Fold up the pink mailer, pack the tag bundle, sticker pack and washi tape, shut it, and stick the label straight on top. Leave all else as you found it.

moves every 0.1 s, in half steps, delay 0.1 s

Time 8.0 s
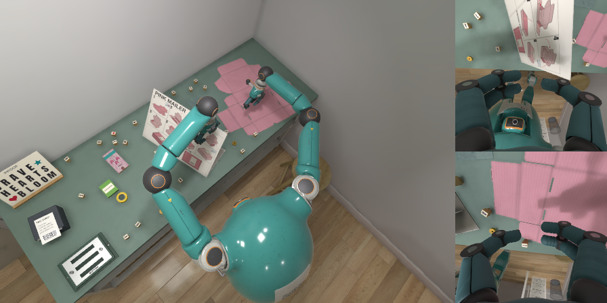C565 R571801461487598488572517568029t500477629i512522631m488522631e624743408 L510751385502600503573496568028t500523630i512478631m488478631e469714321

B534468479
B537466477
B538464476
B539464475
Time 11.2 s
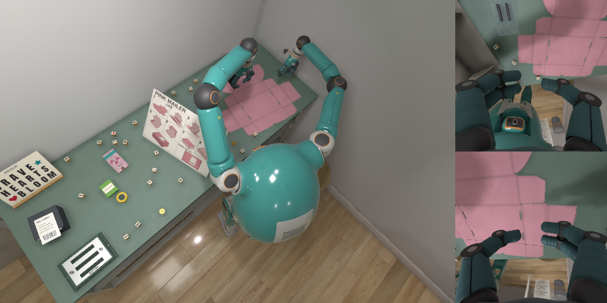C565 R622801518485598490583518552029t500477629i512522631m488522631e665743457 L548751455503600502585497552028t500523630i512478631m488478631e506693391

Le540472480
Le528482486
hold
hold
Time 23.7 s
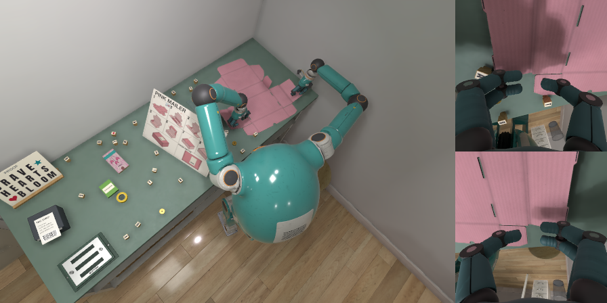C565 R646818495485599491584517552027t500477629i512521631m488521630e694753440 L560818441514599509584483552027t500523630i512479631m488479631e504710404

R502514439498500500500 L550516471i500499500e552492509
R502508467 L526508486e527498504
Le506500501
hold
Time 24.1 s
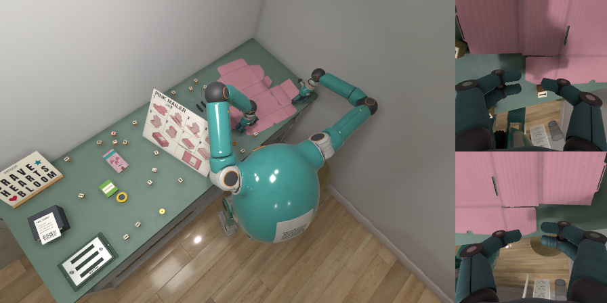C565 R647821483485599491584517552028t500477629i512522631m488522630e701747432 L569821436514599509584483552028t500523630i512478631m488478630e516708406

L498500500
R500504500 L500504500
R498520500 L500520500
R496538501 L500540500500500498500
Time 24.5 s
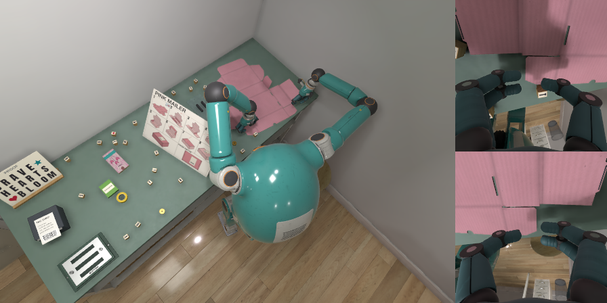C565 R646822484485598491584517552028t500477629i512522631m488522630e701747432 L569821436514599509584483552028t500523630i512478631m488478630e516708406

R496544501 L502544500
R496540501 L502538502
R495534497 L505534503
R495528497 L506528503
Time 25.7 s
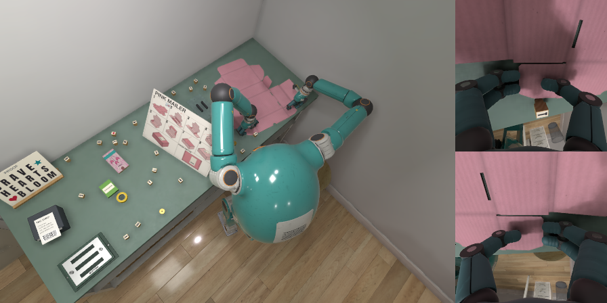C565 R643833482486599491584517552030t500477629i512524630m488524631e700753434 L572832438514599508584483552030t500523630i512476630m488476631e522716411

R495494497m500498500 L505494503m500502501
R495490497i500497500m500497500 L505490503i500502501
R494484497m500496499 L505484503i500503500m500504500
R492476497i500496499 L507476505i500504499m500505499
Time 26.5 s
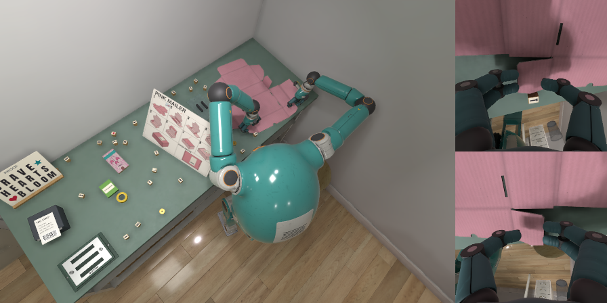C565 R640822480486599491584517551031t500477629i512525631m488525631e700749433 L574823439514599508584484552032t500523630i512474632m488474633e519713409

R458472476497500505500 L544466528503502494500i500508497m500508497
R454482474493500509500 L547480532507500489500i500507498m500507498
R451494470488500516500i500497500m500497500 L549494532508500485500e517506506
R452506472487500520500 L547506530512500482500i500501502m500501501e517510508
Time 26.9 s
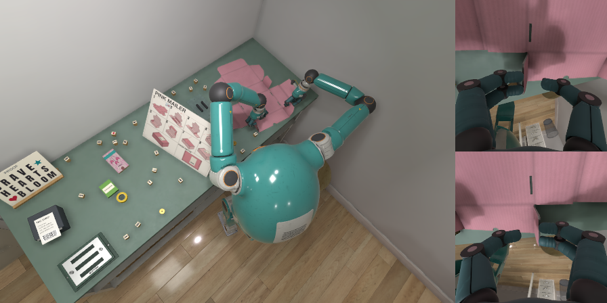C565 R631815475482598489583521551024t500477629i512518628m488518628e699747434 L583815444519597511583478551023t500523630i512483627m488483628e520712409

R456522474487500520500i500502502m500502502 L540522527511500480500i500498503m500498502e516516510
R462536477488500518500i500505504m500505504 L534536524510500483500i500495504m500495503e518524514
R471544482i500505502m500505503 L529542520507500489500i500495503m500495503e522528515
R480546487497498505500i500504501m500504502 L522546513503500495500i500495502e529532516
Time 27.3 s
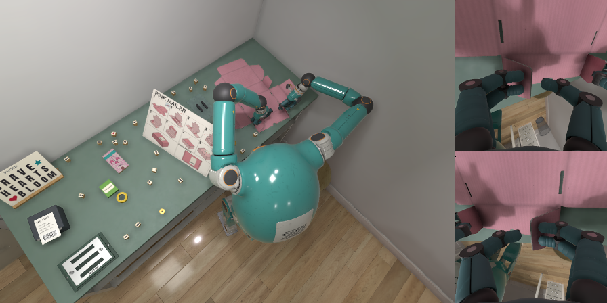C565 R622820470469593481580536548025t500477630i512519630m488519630e699750435 L592820450531593518579464549025t500523630i512481630m488481630e524715411

R484544488m500504501 L517546510m500497501e526532515
R487538494 L513538508i500496501e524526511
R491528495 L506526503
R498510498
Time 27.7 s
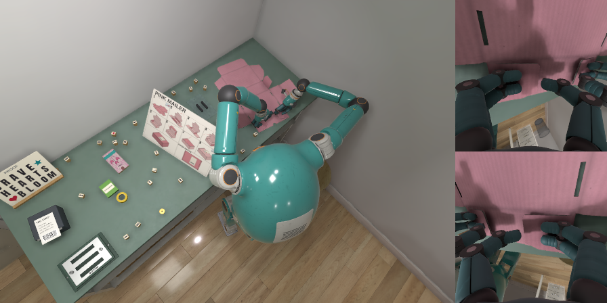C565 R619829467469593479579538549028t500477629i512522630m488522631e697756437 L596829452532593519579463549028t500523630i512479630m488479630e530722414

R502488500m500502501 L500490500
R506468503 L495468497
R514448510502502500500 L487448492
R520442511502500498500 L478442487498500502500
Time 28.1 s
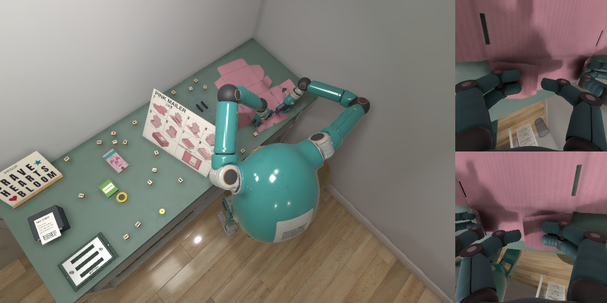C565 R620825468468593480579537549029t500477629i512522631m488523631e697755437 L595824452532593519579463549029t500523630i512476631m488478631e529720414

R527444517505500493500m500499500 L471444484495500507500i500501500
R532454526508500487500 L469456482492500513500i500501499
R529462547506498483500 L478472485501500522500i500502499
R519470566502498484500 L488488489512498527500i500501499
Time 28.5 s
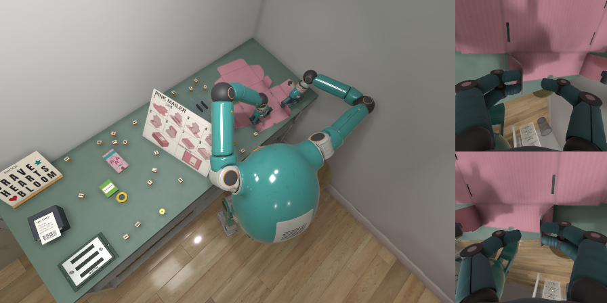C565 R626813473475596484581529550029t500477629i512522631m488523631e699748434 L588814448525595517581470550029t500523630i512477631m488478631e522713410

R493484578502500484500 L493494493518496528500e580452469
R465496582502500484500 L491496493520494528500e573464472
R452500579504498483500 L489496493518494526500e563478477
R450502580504498483500 L491496493518496526500e558486480
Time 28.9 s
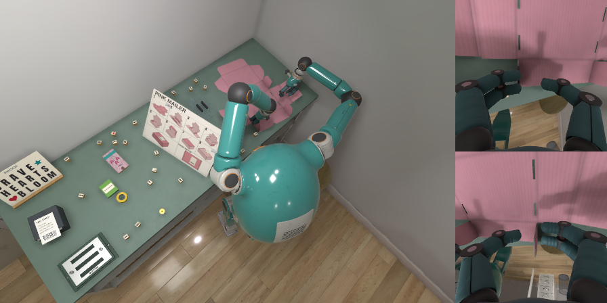C565 R623810490487598485584519551029t500477629i512522631m488523631e688754445 L586812446504595530585481549028t500523630i512478631m488478631e537703403

R450502580504500483500 L493496493518496528500e554494482
R450502580504500483500 L493496495518496528500e551502487
R450502580504498485500 L491496495520496528500e545506490
R452502577504498485500 L491496495520496526500e542510494
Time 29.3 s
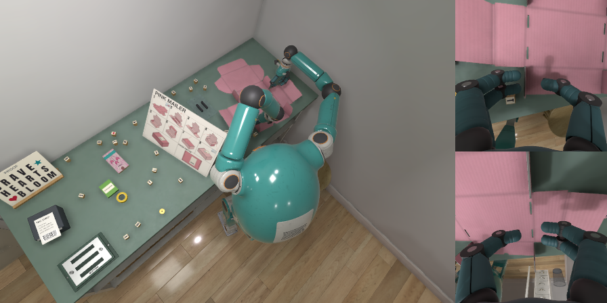C565 R613810507499599486585508552029t500477629i512522631m488523631e665758457 L584811446483589543586492550028t500523630i512478631m488478631e549701400

R462502562502498488500 L493498493515496524500e534516499
R474500544503500492500 L495498495513496518500e525516503
R487504522 L497500496508498511500
R495500509
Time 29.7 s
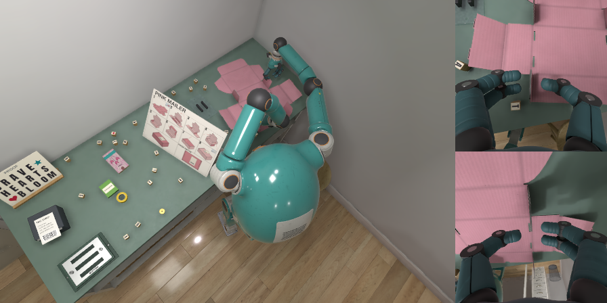C565 R606810519507599487585501552029t500477629i512522631m488523631e641756462 L582810445469580552585500552028t500523630i512478631m488478631e556704399

hold
hold
R500514500 L498514502e488518518
R500528498 L498528502e480534531
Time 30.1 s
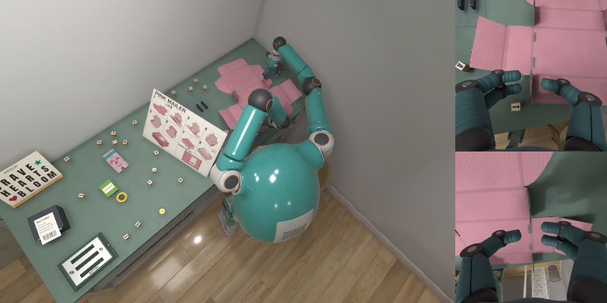C565 R605811519507599488585500552029t500477629i512522631m488523631e639756462 L582810445468579552585500552028t500523630i512478631m488478631e557704399

R500536500 L499534504e480540533
R500536500 L499534506e484540530
R498534498 L499532504e493534523
R498530498 L498530502
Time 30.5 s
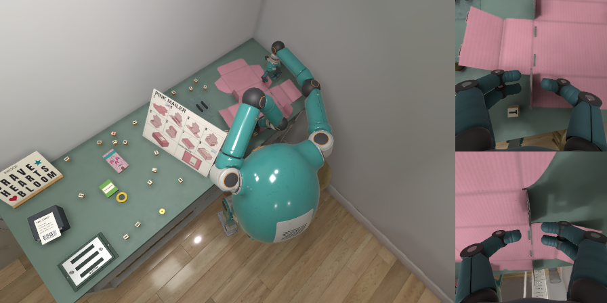C565 R605818519507599488585500552029t500477629i512522631m488523631e640760462 L581818446468579552585500552028t500523630i512478631m488478631e553713406

R500518500 L498518502
L498506500
R500500500
Rt500504500i500496500m500495499 Lt500496500i500504500m500505500
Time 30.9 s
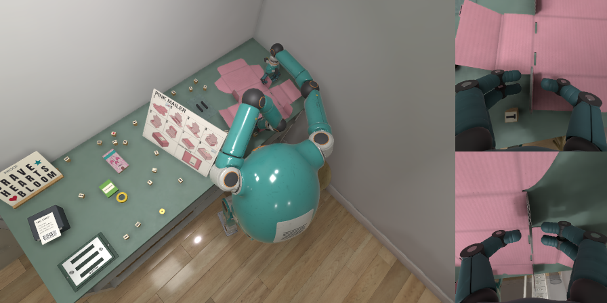C565 R605822519507599488585500552029t500477629i512522631m488523631e639761462 L581821446468579552585500552028t500523630i512478631m488478631e553716408

Rt500505500i500495500m500494499 Lt500495500i500505500
Ri500495500 Li500505500m500505500
Rt500503500i500495500m500495500 Lt500497500i500505500m500505500
Rt500502500i500495500m500495500 Lt500498500i500505500m500505500
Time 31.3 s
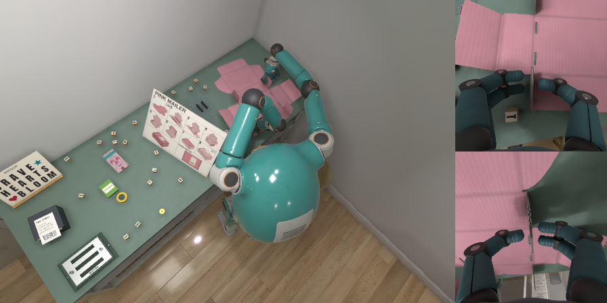C565 R605822519507599488585500552019t500481629i512518631m488517630e639761462 L581821446468579552585500552019t500519630i512482630m488483631e553716408

Rt500503500i500495500m500495500 Lt500497500i500505500m500505500
Rt500503500i500495500m500495500 Lt500497500i500505500m500505500
Rt500504500i500495500m500495500 Lt500496500i500505500m500505500
Rt500504500i500495500m500495500 Lt500496500i500505500m500505500
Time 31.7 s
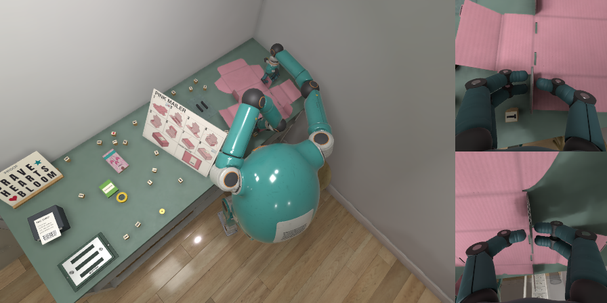C565 R605822519507599488585500552010t500484630i512512631m488512630e639761462 L581821446468579552585500552010t500516630i512488631m488489631e553716408

Rt500504500i500495500m500495500 Lt500496500i500505500m500505500
Rt500504500i500495500m500495500 Lt500496500i500505500m500505500
Rt500505500i500496500m500496500 Lt500495500i500504500
Rt500500499i500500499m500500499 Lt500498498i500502499m500502499
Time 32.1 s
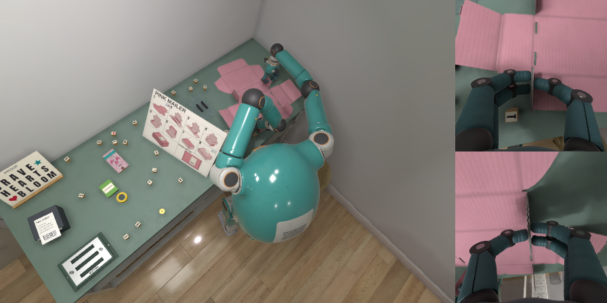C565 R605822519507599488585500552000t500489630i512506631m488506631e639761462 L581821446468579552585500552000t500511630i512493631m488494631e553716408

Rt500506495i500495496m500495496 Lt500491493i500507495m500507495
Rt500512491i500490493m500490493 Lt500486488i500512491m500512491
Rt500516488i500487491m500486491 Lt500484488i500513491m500513491
Rm500487492 Lt500484488i500514491m500514491
R502500498504500501500t500516489i500487492m500487492 L500500502496500499500i500514492
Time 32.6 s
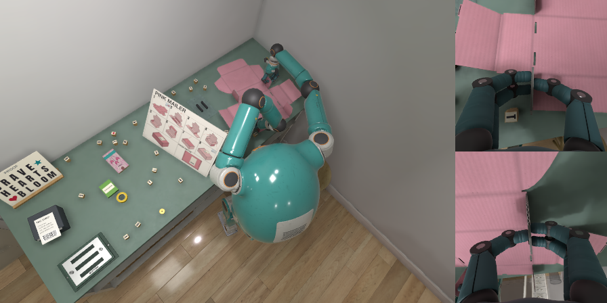C565 R605822519507599488585500552000t500490629i512505629m488505629e639761462 L581821446468579552585500552000t500510629i512494630m488495630e553716408

R501500494508500503500 L501500506493500495500
R503500492511500507500 L499502508489500493500i500513492
R505502489516500510500 L495502511487502492500
R507502489516500510500 L493502511484502490500
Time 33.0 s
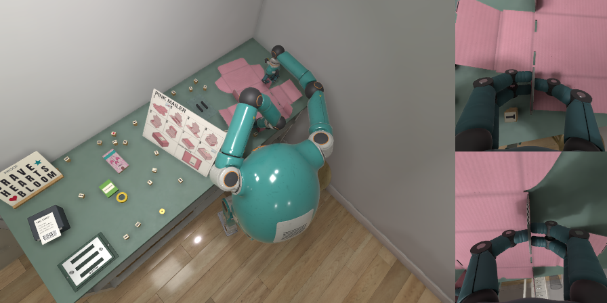C565 R605822518504600493585500552000t500491629i512505630m488505630e647762461 L581821447470582548585500552000t500510629i512495630m488495630e550716409

R505502489516500510500 L493502511484500490500
R505504489516500510500e559496486 L494504513484500490500
R507504489516500510500 L494504513484500490500
R509504489516500510500 L492504513484500490500
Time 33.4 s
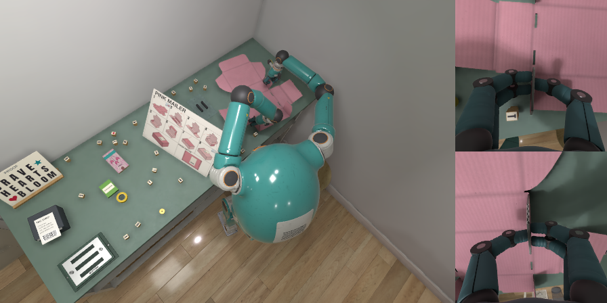C565 R606821517497600507585499552000t500491629i512505630m488505629e660762459 L580820448477589538586500552000t500510629i512495629m488495630e541717411

R508506487516500510500 L492504513483500490500
R506506487514498510500 L492506513483498490500
R506508487514498510500 L492506515484498490500
R506508487516500510500 L490506516484500490500
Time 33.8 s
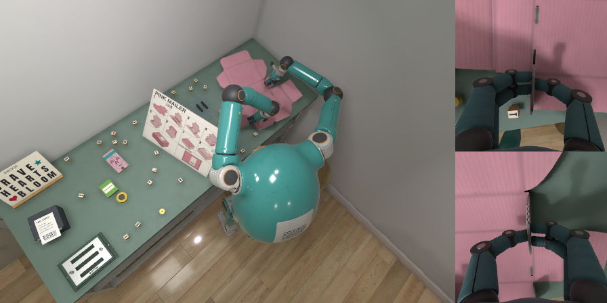C565 R607820515489598519585499552000t500491629i512505630m488505630e670761455 L579820450484595527585500552000t500510629i512495629m488495630e533719413

R508510487516500510500 L490508514484500490500
R509510489514498510500 L492508513484500490500
R507512489514498510500 L492510515484498490500
R506512487516500510500 L490512517485498492500
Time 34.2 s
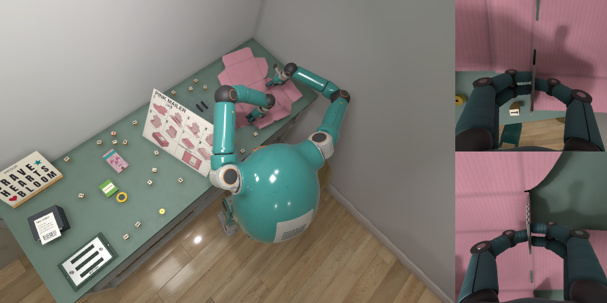C565 R608820514482593531585500552000t500491629i512505630m488505630e679761451 L578820451491598515586500552000t500510629i512495629m488495630e526724415

R508514485514500510500 L487514520487500494500
R513520478509498507500 L483518525491500495500
R516526471505498503500 L482524529
R516534470502500502500 L482530529498498498500
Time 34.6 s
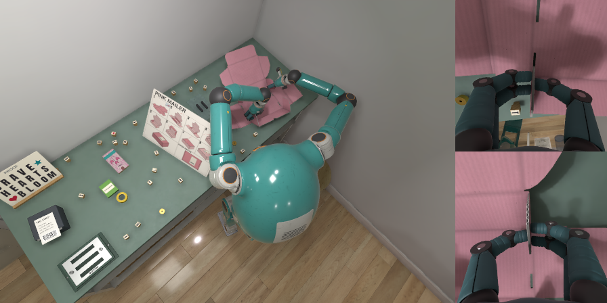C565 R610820511475587542585500552000t500491629i512505630m488505630e686760446 L577821454497600506586500551000t500510628i512495630m488495629e521729416

R516540471502500502500 L482536527498498498500
R517548475500498502500 L485542522498500500500
R513552480500498500500 L488544518496500501500t500485491i500515489m500515494
R510544486502500500500 L491536511494500499500
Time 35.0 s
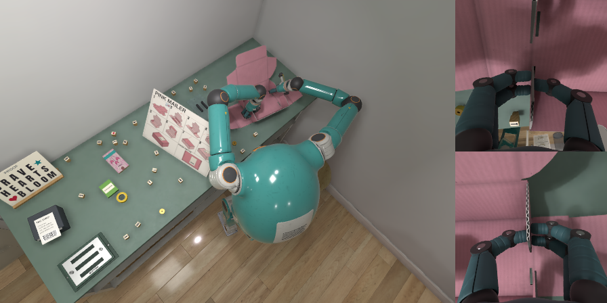C565 R612824506472584546585500552000t500491628i512506628m488506631e692760442 L574825459499600504586499552000t500509627i512494631m488494628e519735418

R505534493505500503500 L495530507494500497500
R503528495506500503500 L497524505494500497500
R503528495506500503500 L497522505494500499500i500516487
R504526497506498503500e503506495 L496518503496500499500
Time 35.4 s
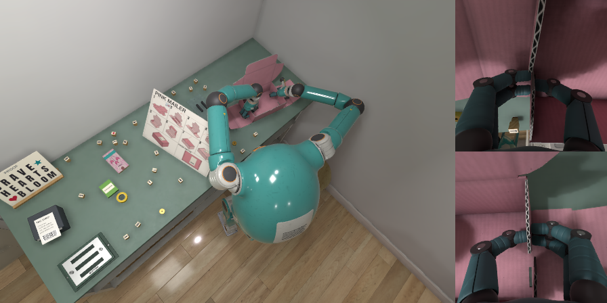C565 R614828504469580551586500552000t500491628i512507628m488506632e695761439 L573829461502600498585499552000t500509627i512494632m488494629e518740419

R502524498506498503500m500485489 L496516503498500500500
R500524498505500503500
R500524498502500502500 L498514502
R500526500502500500500 Lt500486492i500516485
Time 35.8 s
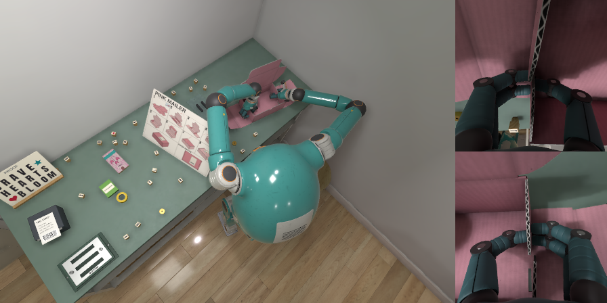C565 R614829504465575557585500552000t500491628i512507628m488506632e697762437 L572830461504600495585500552000t500509627i512494632m488494629e518742419

R500528500502500502500
hold
hold
R500520500 L498508502
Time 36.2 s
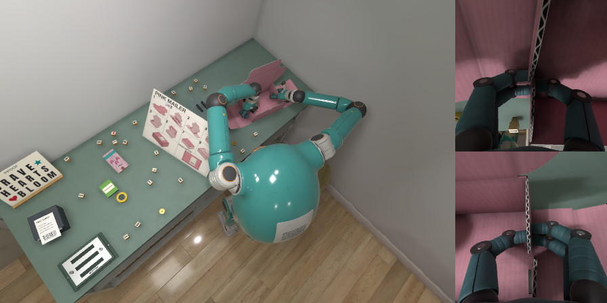C565 R614829504464573558585500552000t500491627i512507628m488506632e698762436 L572830461504600495585500552000t500509627i512494632m488494629e518742419

R500514502 L498506502t500486493i500517485m500514495
R499510506500496500500 L501506504502498502500
R500508512500494500500 L503504506502496502500
R497510521500492500500 L507506509505492503500
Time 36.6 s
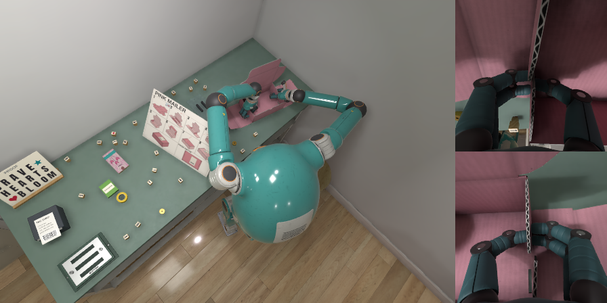C565 R614829504464573558585500553000t500491628i512507629m488506632e698762436 L572829461504600495585500553000t500509628i512494632m488494629e518742419

R496512529500490498500 L512508512505490505500i500517483m500515493
R495514535500490498500 L514510516507488505500
R494514541500488500500 L519510518506486503500
R494516547498484500500 L523510519507482505500
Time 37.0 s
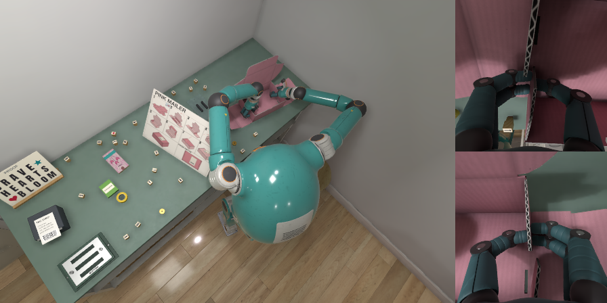C565 R613828507460573555581500559000t500491628i512506629m488506631e697761437 L574829463502600497582500558000t500509629i512495631m488492631e521742419

R493516553498482500500 L527510522507478507500
R491516554498482500500 L528508524509478507500
R491514550498482498500 L528508524509478507500
R491514550498482498500e467510527 L528508524507478507500t500485490i500515486m500516491
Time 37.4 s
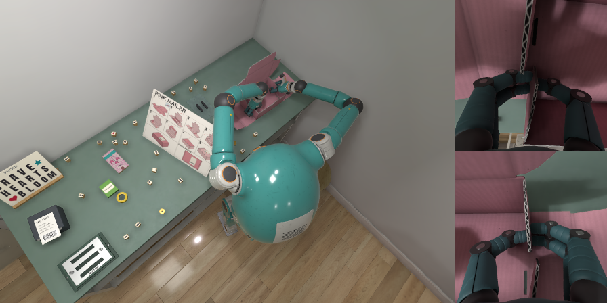C565 R611828516452573550572500569000t500490628i512505629m488506631e693761441 L579829467498600502573500568000t500510629i512495630m488493631e528742420

R490514548498482500500 L528508524507478507500
R490514546498482500500 L525510523507480507500
R489514540498486498500 L523510521505484505500
R491516534500490498500 L521508519505486503500
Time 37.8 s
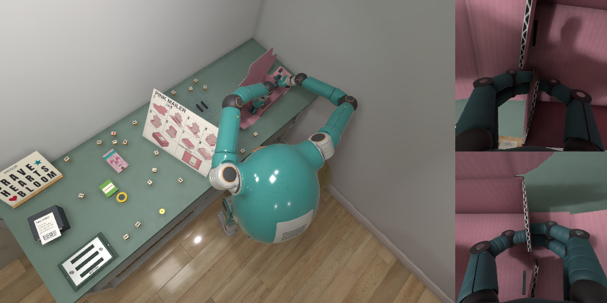C565 R610828525446573542561500579000t500490628i512505629m488505631e687764445 L583829471493600506563500578000t500510630i512496629m488492631e538744419

R491514525500490500500 L516508516505488503500
R491516521498492500500 L514508512503490504500
R493516519498496500500 L512508512503492504500i500515488m500518490
R496520515 L510508511
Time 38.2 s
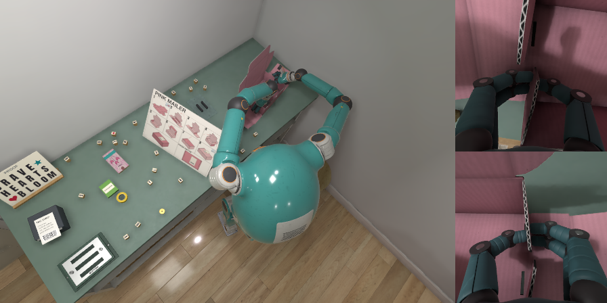C565 R608828529443573538555500584000t500490628i512505629m488505630e683768447 L586829473490599507557500582000t500510630i512496629m488492631e543747419

R497526510 L505504507
R499530506 L503502506
R499532506498504498500 L503502506t500488492i500511491m500515492
R499532506 L503502506t500496498i500504498m500505498
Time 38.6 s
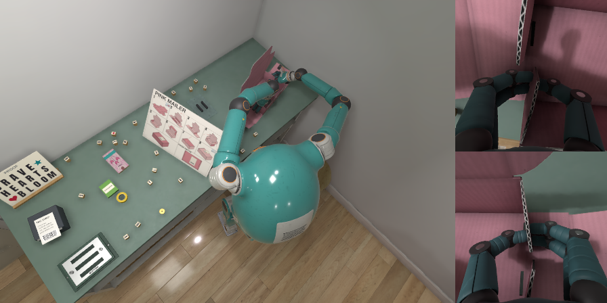C565 R608829530442572538554499584000t500490628i512505628m488506631e683769448 L587828474489599507556500583000t500510630i512496629m488491632e545747419

L503502506500500500500t500501500i500499500m500499500
Lt500502500i500498500m500498500
Lt500504500i500496500m500497500
L501504504t500505500i500495500m500496500
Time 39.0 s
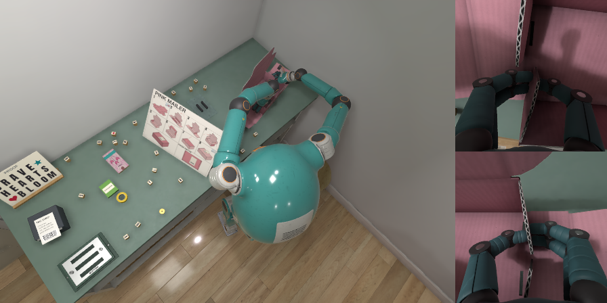C565 R609829530443573538555499584000t500489628i512505628m488506631e683769448 L588828474489599508556500583002t500511630i512495630m488490632e545747419

Lt500512501i500486501m500487499
Li500486501
Lt500507500m500492499
Lt500502499
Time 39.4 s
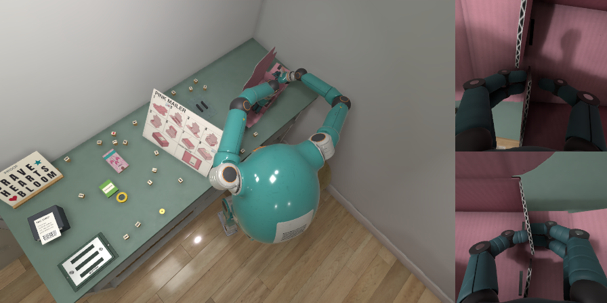C565 R609829530443573538555500584000t500489628i512505628m488506631e683769448 L588828474489599508556500583022t500521631i512483630m488480631e545747418

hold
hold
L501500504
L502484502
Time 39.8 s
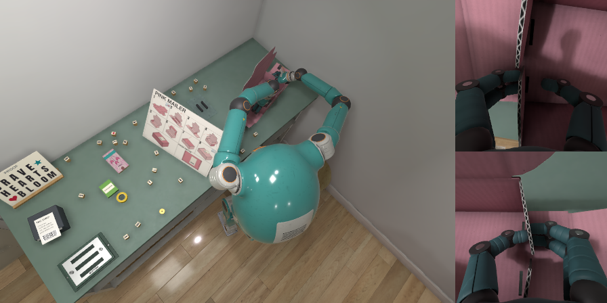C565 R609829530443573538555500584000t500489628i512505628m488506631e683769448 L588828474489599508556500583028t500523630i512478631m488478631e545747418

L504464501
L504444501e501456494
L506432497
L499430490500500498500
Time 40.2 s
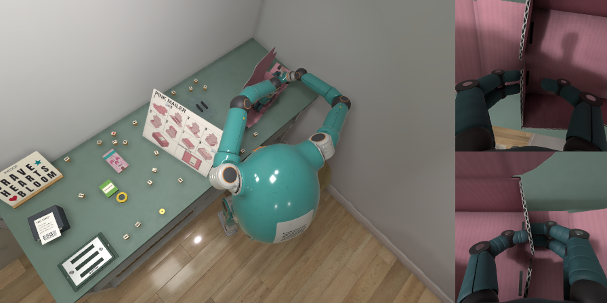C565 R609829530443573538555500584000t500489628i512505628m488506631e683769448 L588821473489599508556500583028t500523630i512478631m488477631e545741418

L487438482501500496500
L465462468505500491500
L447490455506500487500
L436506446506500483500
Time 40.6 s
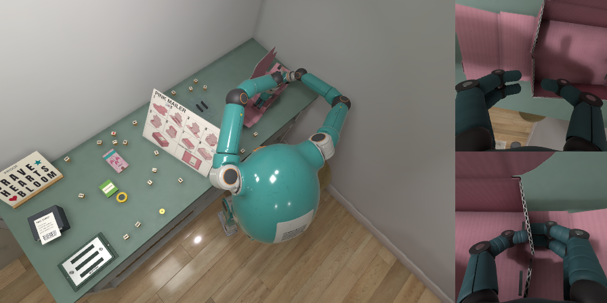C565 R609829530443573538555500584000t500489628i512505628m488506631e683769448 L586808468492599510556496583028t500523630i512478631m488477631e536727416

L433514441507502481500
L433528441508502483500
L436542444508502483500
L449544453506502485500
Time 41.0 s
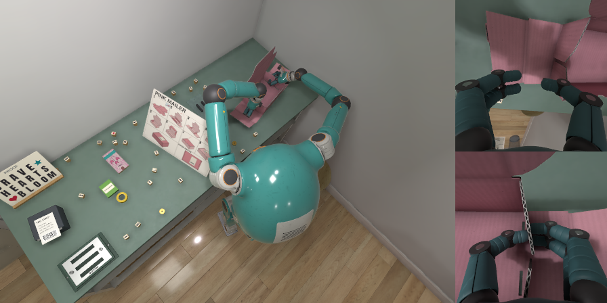C565 R609829530443573538555500584000t500490628i512505628m488506631e683769448 L571810456505598518555482582028t500523630i512478631m488477631e512718411

L463534467503500490500
L479522483501500494500e474498489
L491510495e493496495
hold
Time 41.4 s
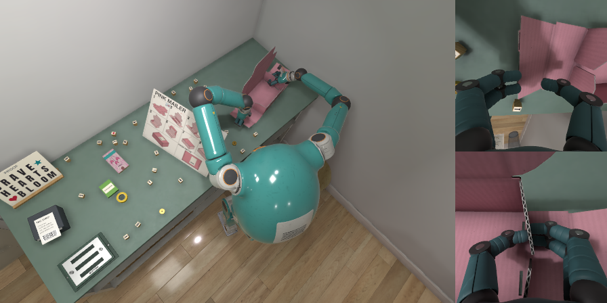C565 R609829530443573538555500584000t500490628i512505628m488506631e683769448 L563817448514597522553474580028t500523630i512478631m488477631e501717407

hold
hold
hold
L501504504
L499506506
